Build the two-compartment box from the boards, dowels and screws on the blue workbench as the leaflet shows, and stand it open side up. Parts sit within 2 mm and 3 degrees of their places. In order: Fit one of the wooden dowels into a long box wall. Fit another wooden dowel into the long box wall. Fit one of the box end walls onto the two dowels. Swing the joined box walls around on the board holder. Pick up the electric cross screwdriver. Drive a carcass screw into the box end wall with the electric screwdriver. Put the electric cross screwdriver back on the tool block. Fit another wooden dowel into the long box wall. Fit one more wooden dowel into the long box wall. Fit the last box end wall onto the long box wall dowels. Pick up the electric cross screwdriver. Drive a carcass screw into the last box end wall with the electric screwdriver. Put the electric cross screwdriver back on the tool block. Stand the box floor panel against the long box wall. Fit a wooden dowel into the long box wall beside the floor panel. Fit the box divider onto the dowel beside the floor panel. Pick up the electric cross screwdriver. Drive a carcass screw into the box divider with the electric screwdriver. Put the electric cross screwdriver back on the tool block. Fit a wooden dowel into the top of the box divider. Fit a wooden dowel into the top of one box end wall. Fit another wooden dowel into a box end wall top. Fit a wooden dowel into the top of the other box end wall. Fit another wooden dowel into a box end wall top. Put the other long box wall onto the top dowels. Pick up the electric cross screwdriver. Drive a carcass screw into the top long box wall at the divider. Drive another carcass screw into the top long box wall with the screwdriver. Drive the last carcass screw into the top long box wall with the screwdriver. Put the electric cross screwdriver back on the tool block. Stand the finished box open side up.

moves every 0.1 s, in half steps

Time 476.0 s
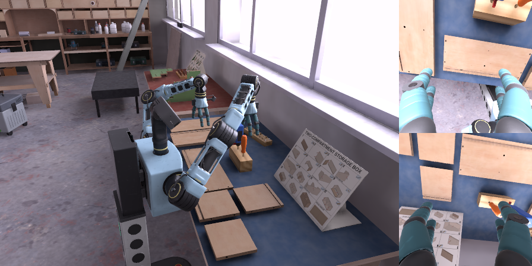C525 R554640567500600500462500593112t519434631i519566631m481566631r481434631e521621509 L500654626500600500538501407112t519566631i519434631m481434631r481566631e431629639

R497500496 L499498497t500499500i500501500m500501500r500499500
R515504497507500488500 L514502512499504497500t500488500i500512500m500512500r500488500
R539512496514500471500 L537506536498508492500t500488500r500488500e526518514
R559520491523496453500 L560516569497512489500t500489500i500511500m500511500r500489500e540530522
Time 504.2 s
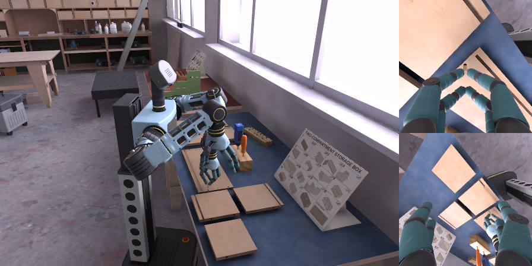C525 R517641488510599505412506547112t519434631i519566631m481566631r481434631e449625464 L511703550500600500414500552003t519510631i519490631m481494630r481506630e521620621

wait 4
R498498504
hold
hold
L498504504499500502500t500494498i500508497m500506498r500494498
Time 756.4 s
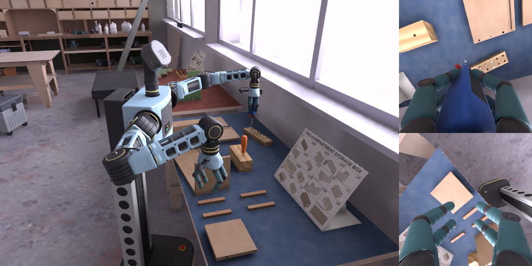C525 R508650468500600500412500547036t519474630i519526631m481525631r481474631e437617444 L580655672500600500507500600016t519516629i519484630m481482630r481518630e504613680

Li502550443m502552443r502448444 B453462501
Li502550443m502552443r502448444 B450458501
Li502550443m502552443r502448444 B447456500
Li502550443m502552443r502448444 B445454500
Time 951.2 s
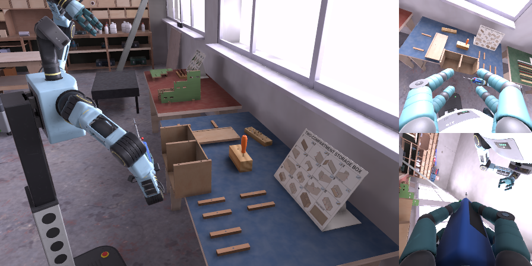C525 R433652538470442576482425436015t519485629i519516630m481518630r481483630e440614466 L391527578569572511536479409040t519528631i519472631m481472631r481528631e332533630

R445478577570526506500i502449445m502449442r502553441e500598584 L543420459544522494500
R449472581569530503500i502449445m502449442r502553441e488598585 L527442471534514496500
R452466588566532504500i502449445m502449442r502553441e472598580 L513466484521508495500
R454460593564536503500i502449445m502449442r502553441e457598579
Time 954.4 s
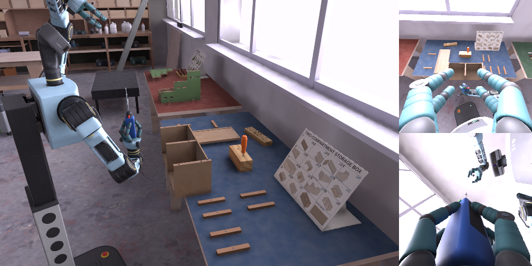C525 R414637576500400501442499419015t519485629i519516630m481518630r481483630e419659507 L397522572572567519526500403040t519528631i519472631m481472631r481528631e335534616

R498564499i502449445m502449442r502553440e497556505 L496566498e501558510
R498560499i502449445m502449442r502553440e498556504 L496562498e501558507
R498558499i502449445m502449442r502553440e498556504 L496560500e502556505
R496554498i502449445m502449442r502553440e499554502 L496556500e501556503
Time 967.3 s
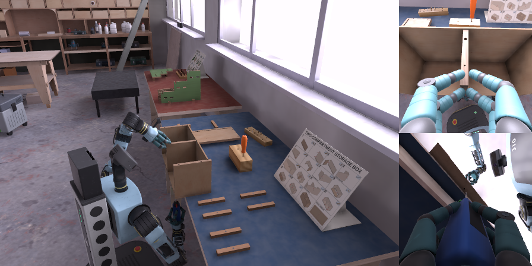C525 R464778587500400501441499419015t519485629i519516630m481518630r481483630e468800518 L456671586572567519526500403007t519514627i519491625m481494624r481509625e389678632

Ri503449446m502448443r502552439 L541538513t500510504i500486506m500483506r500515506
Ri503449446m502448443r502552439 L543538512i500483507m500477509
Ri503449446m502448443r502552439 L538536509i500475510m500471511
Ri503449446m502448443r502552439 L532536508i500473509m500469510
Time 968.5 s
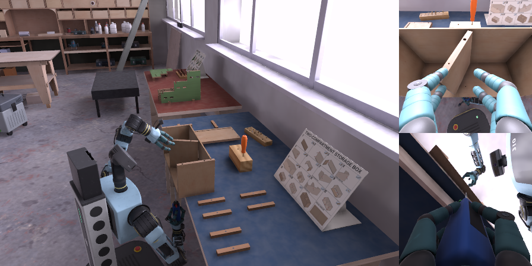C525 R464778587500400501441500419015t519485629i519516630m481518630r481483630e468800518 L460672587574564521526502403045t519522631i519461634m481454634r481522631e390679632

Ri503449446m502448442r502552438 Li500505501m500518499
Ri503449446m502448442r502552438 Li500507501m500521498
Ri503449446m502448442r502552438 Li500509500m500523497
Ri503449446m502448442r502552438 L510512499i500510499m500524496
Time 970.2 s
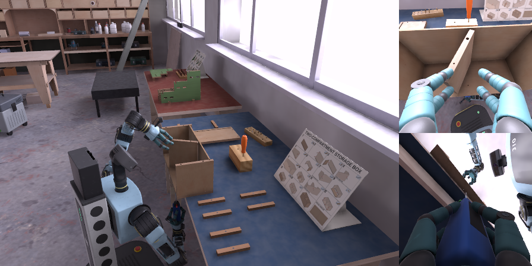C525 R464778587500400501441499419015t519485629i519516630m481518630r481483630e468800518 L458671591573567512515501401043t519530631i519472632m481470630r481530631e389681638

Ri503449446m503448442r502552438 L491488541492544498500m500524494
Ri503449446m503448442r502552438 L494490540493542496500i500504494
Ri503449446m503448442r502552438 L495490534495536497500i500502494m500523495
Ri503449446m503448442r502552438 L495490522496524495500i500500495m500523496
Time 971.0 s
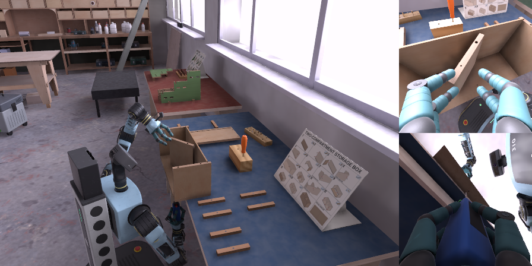C525 R464778587500400501441499419015t519485629i519516630m481518630r481483630e468800518 L456669598573568488487497401040t519530631i519474627m481485628r481530631e389688649

Ri503449446m503448442r502552438 Li500496503m500497502
Ri503449446m503448442r502552438 L500502500i500497504m500483504
Rt498536475i503449446m503448442r502552438 Lm500480504
Ri503449446m503448442r502552438 Li500500502
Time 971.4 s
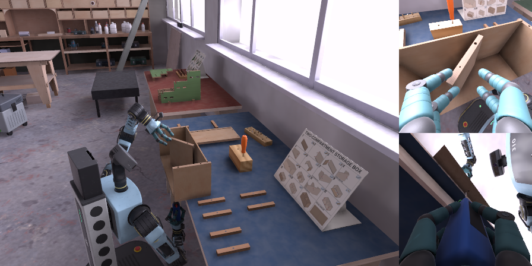C525 R464778587500400501441499419015t519485629i519516630m481518630r481483630e468800518 L457670598573567488487497401044t519530631i519470630m481481630r481530631e389688650

Ri503449446m503448442r502552438 Li500500501m500490501
Ri503449446m503448442r502552438 Lm500492500
Ri503449446m503448442r502552438
Ri503449446m503448442r502552438 Lm500495500
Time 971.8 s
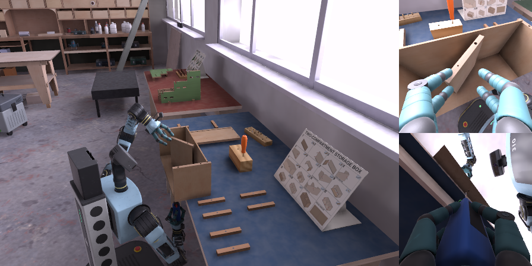C525 R464778587500400501441499419015t519485629i519516630m481518630r481483630e468800518 L457670598573567488487497401044t519530631i519470631m481469631r481530631e389688650

Ri503449446m503448442r502552438 L493494501m500501500
Ri503449446m503448442r502552438 L484488500
Ri503449446m503448442r502552438 L477480501500502500500
Ri503449446m503448442r502552438 L475478504500504500500
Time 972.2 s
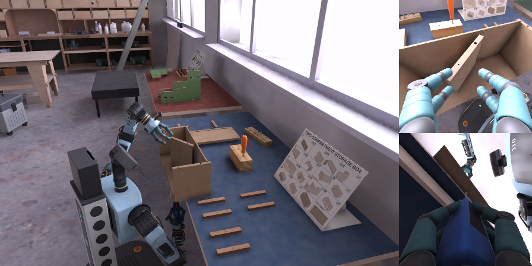C525 R464778587500400501441499419015t519485629i519516630m481518630r481483630e468800518 L456669598573567488487497401044t519530631i519470631m481469631r481530631e388688650

Ri503449446m503448442r502552438 L480480512500514500500m500501500
Ri503449446m503448442r502552438 L490486522503526499500
Ri503449446m503448442r502552438 L499492531503538499500
Ri503449446m503448442r502552438 L504496534503544499500
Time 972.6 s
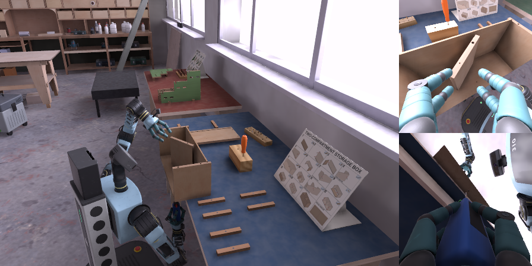C525 R464778587500400501441499419015t519485629i519516630m481518630r481483630e468800518 L453666601572567482478497403044t519530631i519470631m481469631r481530631e388689652

Ri503449446m503448442r502552438 L505498537503546499500
Ri503449446m503448442r502552438 L506498535503548499500
Ri503449446m503448442r502552438 L507498533504546497500
Ri503449446m503448442r502552438 L508498532504544497500
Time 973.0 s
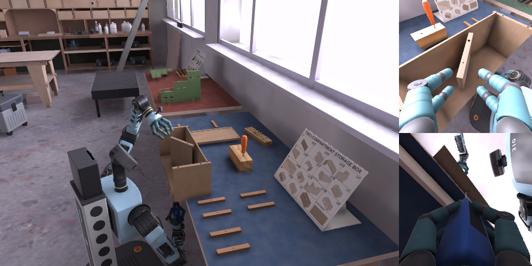C525 R464778587500400501441499419015t519485629i519516630m481518630r481483630e468800518 L454665607564567462450499413044t519530631i519470631m481470631r481530631e391694655

Ri503449446m503448442r502552438 L504498523503532499500
Ri503449446m503448442r502552438
Ri503449446m503448442r502552438 L498498504500508500500
Ri503449446m503448442r502552438
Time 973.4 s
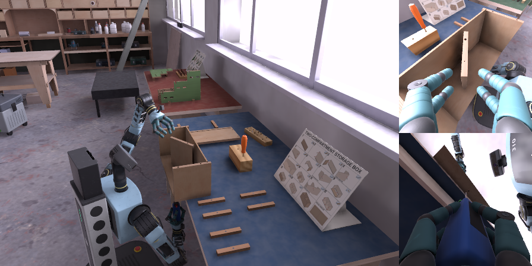C525 R464778587500400501441499419015t519485629i519516630m481518630r481483630e468800518 L455665610558567454438500421044t519530631i519470631m481470631r481530631e394696656

Ri503449446m503448442r502552438
Ri503449446m503448442r502552438
Ri503449446m503448442r502552438
Ri503449446m503448442r502552438
Ri503449446m503448442r502552438
Ri503449446m503448442r502552438
Ri503449446m503448442r502552438
Ri503449446m503448442r502552438
Ri503449446m503448442r502552438 L502504496
Ri503449446m503448442r502552438 L513514489
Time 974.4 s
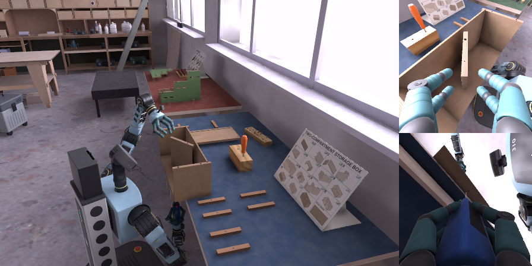C525 R464778587500400501441499419015t519485629i519516630m481518630r481483630e468800518 L455665610558567454438500422044t519530631i519470631m481470631r481530631e394696656

Ri503449446m503448442r502552438 L523524483500502500500t500498500i500503500m500503500r500497500
Ri503449446m503448442r502552438 L528528479t500484496i500524493m500524493r500476493
Ri503449446m503448442r502552438 L528530479t500496500i500506499m500506499r500494499
Ri503449446m503448442r502552438 L526530478500502500500t500502501i500497501m500497501r500503501
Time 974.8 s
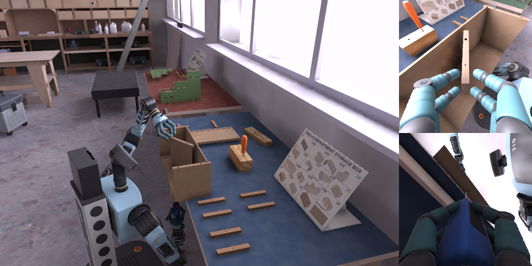C525 R464778587500400501441499419015t519485629i519516630m481518630r481483630e468800518 L459670607558567453437500422025t519522630i519481629m481481629r481518629e396698657

Ri503449446m503448442r502552438 L524530477
Ri503449446m503448442r502552438 L524530477
Ri503449446m503448442r502552438 L523528478
Ri503449446m503448442r502552438 L522526480m500499500
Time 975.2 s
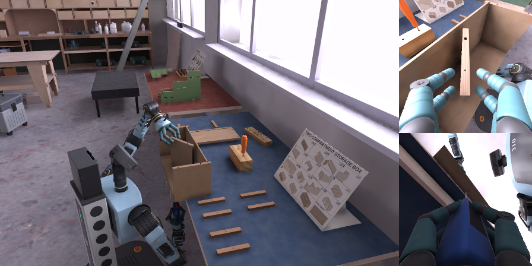C525 R464778587500400501441499419015t519485629i519516630m481518630r481483630e468800518 L464675603557567453437500422038t519527631i519473631m481473631r481526631e398700657

Ri503449446m503448442r502552438 L519524483
Ri503449446m503448442r502552438 L511516488
Ri503449446m503448442r502552438
Ri503449446m503448442r502552438
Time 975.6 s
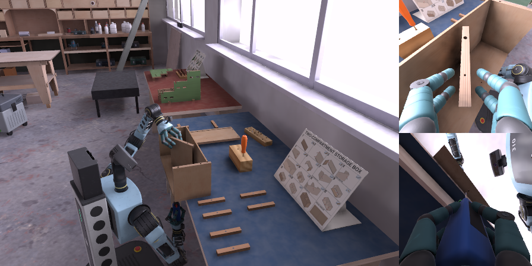C525 R464778587500400501441499419015t519485629i519516630m481518630r481483630e468800518 L466678601557567453437500422038t519527631i519473631m481473631r481527631e400702658

Ri503449446m503448442r502552438
Ri503449446m503448442r502552438
Ri503449446m503448442r502552438 Lt500497500i500502500m500503500r500497500
Ri503449446m503448442r502552438 Lt500495500i500505500m500505500r500494500
Ri503449446m503448442r502552438 Lt500495500m500505500
Ri503449446m503448442r502552438 Lt500495500i500505500m500505500r500494500
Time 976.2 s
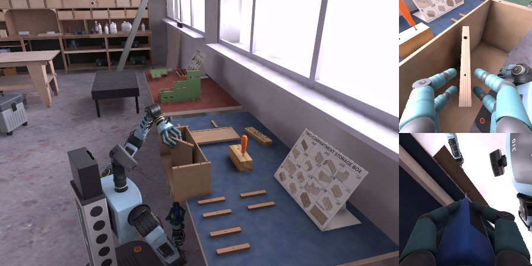C525 R464778587500400501441499419015t519485629i519516630m481518630r481483630e468800518 L466678602557567453437500422029t519522631i519477631m481477631r481522631e400702658

Ri503449446m503448442r502552438 Lt500495500i500505500m500505500r500494500
Ri503449446m503448442r502552438 Lt500495500i500505500m500505500r500494500
Ri503449446m503448442r502552438 Lt500495500i500505500m500505500r500494500
Ri503449446m503448442r502552438 Lt500495500i500505500m500505500r500494500
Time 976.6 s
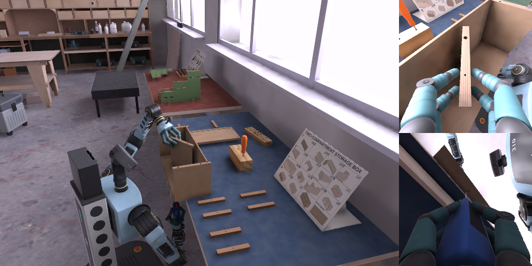C525 R464778587500400501441499419015t519485629i519516630m481518630r481483630e468800518 L466678602557567453437500422019t519517631i519482631m481482631r481516631e400702658

Ri503449446m503448442r502552438 Lt500495500i500505500m500505500r500494500
Ri503449446m503448442r502552438 Lt500495500i500505500m500505500r500497500
Ri503449446m503448442r502552438 Lt500497499i500504499m500505499r500494498
Ri503449446m503448442r502552438 Lt500479489i500531482m500532482r500468480
Ri503449446m503448442r502552438 Lt500465474i500548457m500548456r500452454
Ri503449446m503448442r502552438 Lt500460465i500551440m500551439r500449437
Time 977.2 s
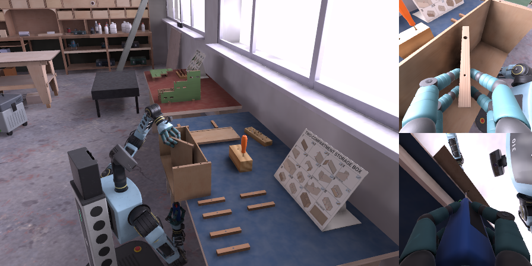C525 R464778587500400501441499419015t519485629i519516630m481518630r481483630e468800518 L466678601557567453437500422008t519511630i519487630m481487631r481511631e400702658

Ri503449446m503448442r502552438 L498498499t500461466i500550441m500551440r500450439
Ri503449446m503448442r502552438 Lt500462467
Ri503449446m503448442r502552438 Lt500462468
Ri503449446m503448442r502552438
Ri503449446m503448442r502552438
Ri503449446m503448442r502552438
Ri503449446m503448442r502552438
Ri503449446m503448442r502552438
Ri503449446m503448442r502552438
Ri503449446m503448442r502552438 L496496498
Ri503449446m503448442r502552438
Ri503449446m503448442r502552438
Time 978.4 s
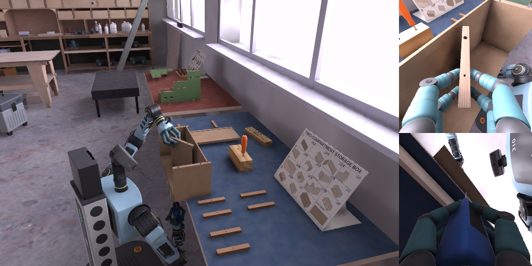C525 R464778587500400501441499419015t519485629i519516630m481518630r481483630e468800518 L466678601557568453437500422007t518511630i519487630m481487631r481510630e400702657

Ri503449446m503448442r502552438
Ri503449446m503448442r502552438
Ri503449446m503448442r502552438
Ri503449446m503448442r502552438
Ri503449446m503448442r502552438
Ri503449446m503448442r502552438 L492496493498492499500
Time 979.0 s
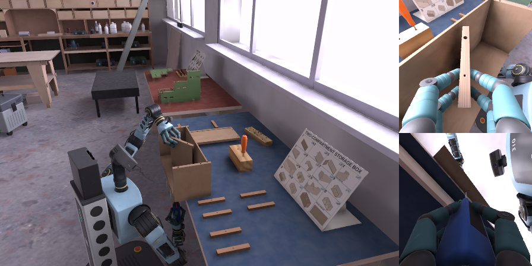C525 R464778587500400501441499419015t519485629i519516630m481518630r481483630e468800518 L466678601557568453437500422007t518511630i519487630m481487631r481510630e400702657

Ri503449446m503448442r502552438 L489496487498480499500
Ri503449446m503448442r502552438 L484496480500472500500
Ri503449446m503448442r502552438 L483496477500468500500
Ri503449446m503448442r502552438 L484496475500466500500
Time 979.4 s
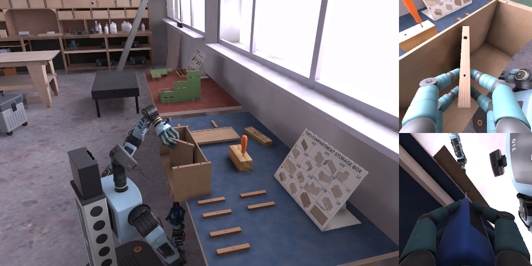C525 R464778587500400501441499419015t519485629i519516630m481518630r481483630e468800518 L464678599563568461447500415007t518511630i519487630m481487631r481510630e397699657

Ri503449446m503448442r502552438 L484496475498466499500
Ri503449446m503448442r502552438 L485496474498466499500
Ri503449446m503448442r502552438 L485496474498466499500
Ri503449446m503448442r502552438 L488496473500466500500
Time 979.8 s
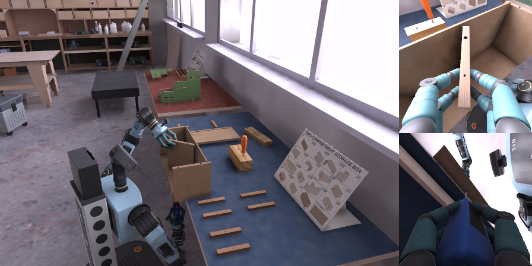C525 R464778587500400501441499419015t519485629i519516630m481518630r481483630e468800518 L463678596569567474465500406007t518511630i519487630m481487631r481510630e395695655

Ri503449446m503448442r502552438 L488496473500466500500
Ri503449446m503448442r502552438 L490496472500466500500
Ri503449446m503448442r502552438 L492496473498466499500t500462469m500550439r500450440e488464468
Ri503449446m503448442r502552438 L493496471498466499500
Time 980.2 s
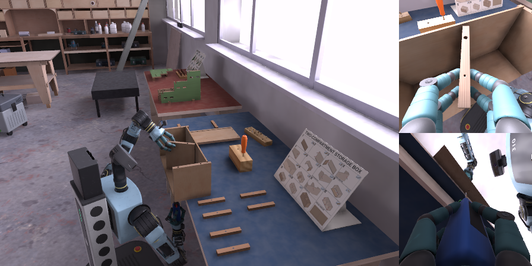C525 R464778587500400501441499419015t519485629i519516630m481518630r481483630e468800518 L462678592573568488484500401007t518511630i519487630m481487631r481510630e393690649

Ri503449446m503448442r502552438 L495496472499466497500
Ri503449446m503448442r502552438 L495496472501466498500
Ri503449446m503448442r502552438 L496496470500466500500
Ri503449446m503448442r502552438 L497496471500466500500
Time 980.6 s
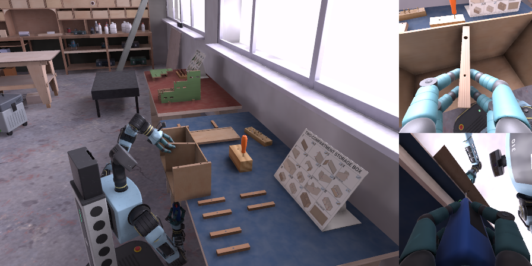C525 R464778587500400501441499419015t519485629i519516630m481518630r481483630e468800518 L461678588574568503503501400007t518511630i519487630m481487631r481510630e392684642

Ri503449446m503448442r502552438 L499496472498466499500
Ri503449446m503448442r502552438 L499496472499468497500
Ri503449446m503448442r502552438 L501496473499468497500
Ri503449446m503448442r502552438 L500496479501476498500
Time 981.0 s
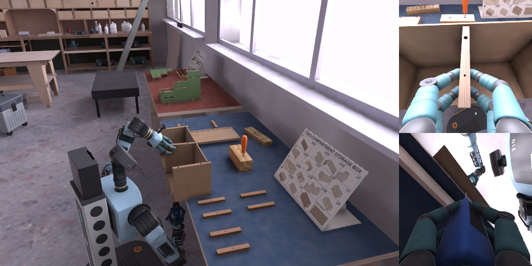C525 R464778587500400501441499419015t519485629i519516630m481518630r481483630e468800518 L462678584572567516522500402007t518511630i519487630m481487631r481510630e393680634

Ri503449446m503448442r502552438
Ri503449446m503448442r502552438
Ri503449446m503448442r502552438
Ri503449446m503448442r502552438
Ri503449446m503448442r502552438
Ri503449446m503448442r502552438
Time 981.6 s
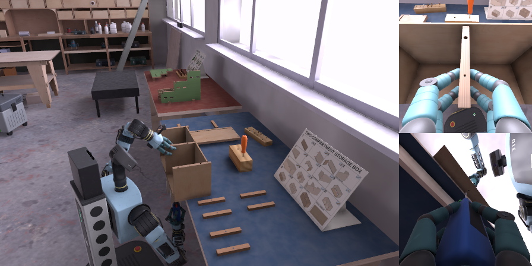C525 R464778587500400501441499419015t519485629i519516630m481518630r481483630e468800518 L462678582571567521527501404007t518511630i519487630m481487631r481510630e393679630

Ri503449446m503448442r502552438
Ri503449446m503448442r502552437
Ri503449446m503448442r502552437
Ri503449446m503448442r502552438
Ri503449446m503448442r502552438
Ri503449446m503448442r502552438
Ri503449446m503448442r502552438
Ri503449446m503448442r502552438 L495496497
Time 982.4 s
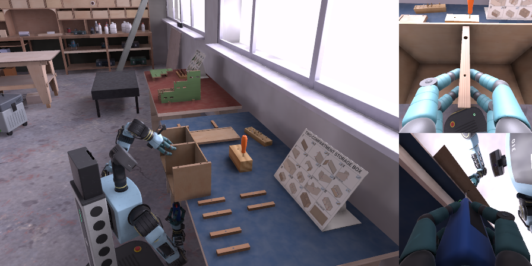C525 R464778587500400501441499419015t519485629i519516630m481518630r481483630e468800518 L462678582571567521527501404007t518511630i519487630m481487631r481510630e393679630

Ri503449446m503448442r502552438
Ri503449446m503448442r502552438 L495494497
Ri503449446m503448442r502552438
Ri503449446m503448442r502552438 Lt500463470i500550441m500550438r500450441
Ri503449446m503448442r502552438
Ri503449446m503448442r502552438
Ri503449446m503448442r502552438 L496494498
Ri503449446m503448442r502552438 L502494501
Ri503449446m503448442r502552438 L506496501
Ri503449446m503448442r502552438 L510496503
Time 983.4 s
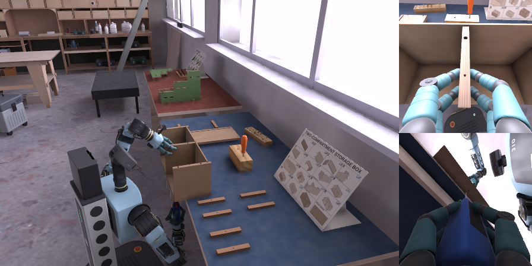C525 R464778587500400501441499419015t519485629i519516630m481518630r481483630e468800518 L462678582571567521527501404007t518511630i519487630m481487631r481510630e393679630

Ri503449446m503448442r502552438 L512496502
Ri503449446m503448442r502552438
Ri503449446m503448442r502552438
Ri503449446m503448442r502552438
Ri503449446m503448442r502552438
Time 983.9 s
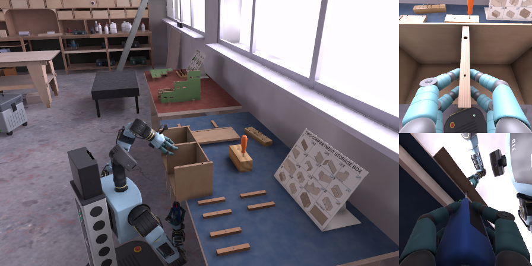C525 R464778587500400501441499419015t519485629i519516630m481518630r481483630e468800518 L464678583571567521527501404007t518511630i519487630m481487630r481511630e394679630

Ri503449446m503448442r502552438
Ri503449446m503448442r502552438
Ri503449446m503448442r502552438
Ri503449446m503448442r502552438
Ri503449447m503448443r502552438
Ri503449447m503448443r502552438
Ri503449446m503448442r502552438
R498496499i503449446m503448442r502552438
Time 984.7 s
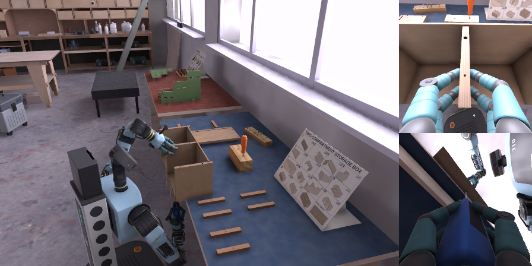C525 R464778587500400501441499419015t519485629i519516630m481518630r481483630e468800518 L464678583571567521528501404007t518511630i519487630m481487630r481511630e394679630

R500482496i503449446m503448442r502552438
R501464489i503449447m503448443r502552438
R502448483i503449447m503448443r502552438
R503440481i503449446m503448442r502552438
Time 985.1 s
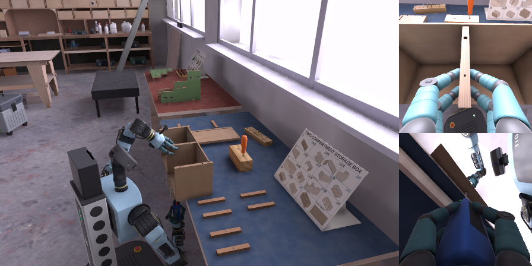C525 R465773585500400501441499419015t519485629i519516630m481518630r481483630e469799515 L464678583571567521528501404007t518511630i519487630m481487630r481511630e394679630

R502446483i503449446m503448442r502552438
R502454488i503449446m503448442r502552438
R500470491i503449447m503448443r502552438
Ri503449447m503448443r502552438
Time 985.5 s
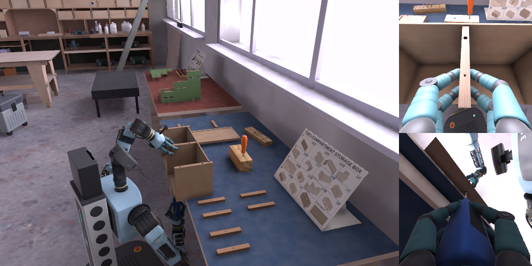C525 R465766583500400501441499419015t519485629i519516630m481518630r481483630e472798511 L464678583571567521528501404007t518511630i519487630m481487630r481511630e394679630

Ri503449446m503448442r502552438
Ri503449446m503448442r502552438 Lt501463471i500550440
Ri503449447m503448443r502552438
Ri503449447m503448443r502552438
Ri503449447m503448443r502552438
Ri503449446m503448442r502552438
Ri503449446m503448442r502552438
Ri503449447m503448443r502552438
Ri503449447m503448443r502552438
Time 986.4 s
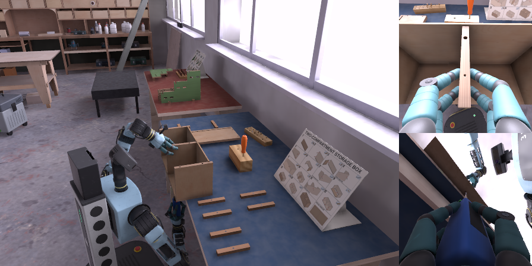C525 R465766583500400501441499419015t519485629i519516630m481518630r481483630e472797510 L464678583571567521527501404007t519511630i519487630m481487630r481511630e394679630

Ri503449447m503448443r502552438
Ri503449446m503448442r502552438
Ri503449446m503448442r502552438
R501498498i503449447m503448443r502552438
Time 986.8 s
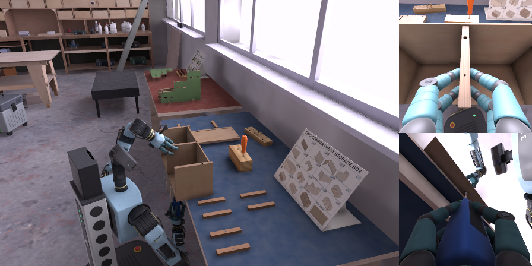C525 R465766583500400501441499419015t519485629i519516630m481518630r481483630e472797510 L464678583571567521527501404007t519511630i519487630m481487630r481511630e394679630

Ri503449447m503448443r502552438
Ri503449447m503448443r502552438
Ri503449447m503448443r502552438
Ri503449447m503448443r502552438
Ri503449447m503448443r502552438
Ri503449447m503448443r502552438
R497496501i503449447m503448443r502552438
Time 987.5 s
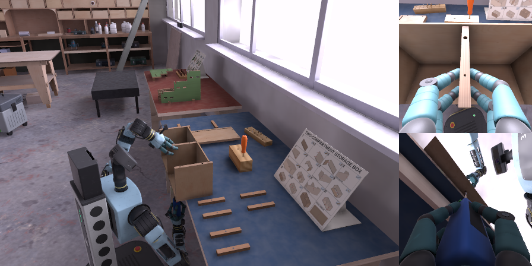C525 R465766583500400501441499419015t519485629i519516630m481518630r481483630e472797510 L464678583571567521527501404007t519511630i519487630m481487630r481511630e394679630

R497492505i503449447m503448443r502552438
R496490507i503449447m503448443r502552438
Ri503449447m503448443r502552438 Lt500463472i500550439m500549437
Ri503449447m503448443r502552438
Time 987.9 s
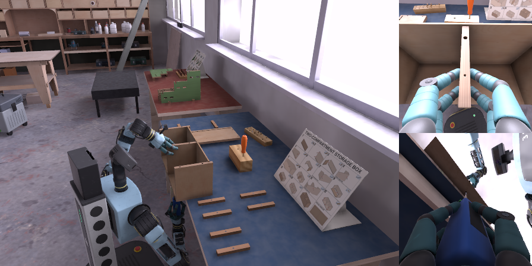C525 R465765584500400501441499419015t519485629i519516630m481518630r481483630e472797511 L464678583571567521527501404007t519511630i519487630m481487630r481511630e394679630

Ri503449447m503448443r502552438
Ri503449447m503448443r502552438
Ri503449447m503448443r502552438
Ri503449447m503448443r502552438
Ri503449447m503448443r502552438
Ri503449447m503448443r502552438
Ri503449447m503448443r502552438
Ri503449447m503448443r502552438
Ri503449447m503448443r502552438
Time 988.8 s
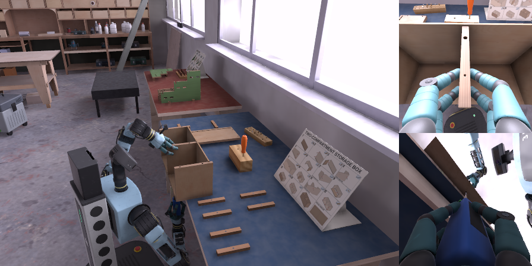C525 R465765584500400501441499419015t519485629i519516630m481518630r481483630e472797511 L464678583571567521527501404007t519511630i519487630m481487630r481511630e394679630

Ri503449447m503448443r502552438
R498492499i503449447m503448443r502552438
R498484499i503449447m503448443r502552438
R500480500i503449447m503448443r502552438
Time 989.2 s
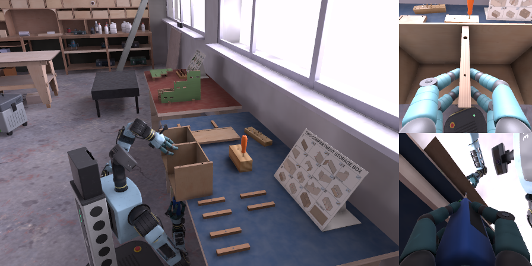C525 R465764584500400501441499419015t519485629i519516630m481518630r481483630e472797511 L464678583571567521527501404007t519511630i519487630m481487630r481511630e394679630

R500480500i503449447m503448443r502552438
R498482499i503449447m503448443r502552438
R498484499i503449447m503448443r502552438
R498484499i503449447m503448443r502552438
